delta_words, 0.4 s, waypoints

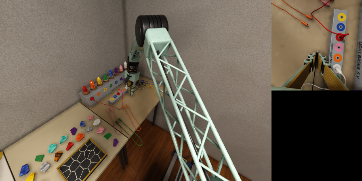R -48 747 857, -6 99 -8, -79 0 61, 11. Base. Head -2 40. Camera 774, 0 64 77, 100 0 0

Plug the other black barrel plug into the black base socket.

R right 1 up 105 away 8 tipaway 7 cw 11 tipright 4 close 11 B500500500
